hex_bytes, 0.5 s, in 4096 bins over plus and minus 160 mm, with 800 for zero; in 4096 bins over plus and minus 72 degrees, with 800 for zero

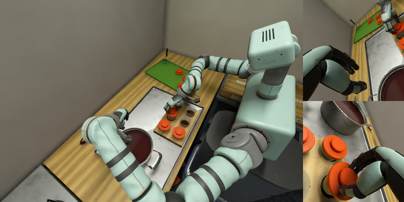R 108 670 502, 0 100 0, -96 0 -28, 34, tips 13 14 104, 18 61 105, 3 60 105. L -121 508 320, -1 98 18, -18 17 -97, 27, tips 12 -19 105, 17 -58 105, 4 -59 105. Base. Camera 772, -1 76 65, 100 2 0

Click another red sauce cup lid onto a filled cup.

8017F688F800800800C5580383F7F38037E07FA7FB7F27F8800800800800800800ACC800800800800800800800800800800800800
